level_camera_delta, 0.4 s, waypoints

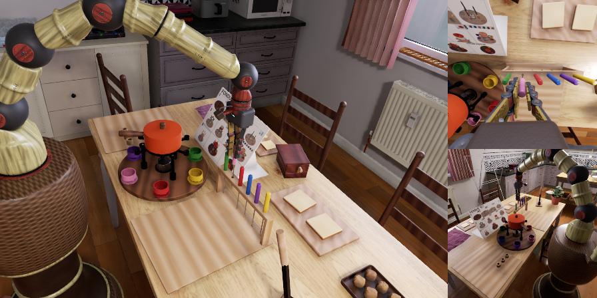R 91 676 955, 0 100 0, 57 0 -82, 13. Base. Camera 927, 4 57 82, 100 -7 0

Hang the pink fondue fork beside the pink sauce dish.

R493432502500499501487 B500500500
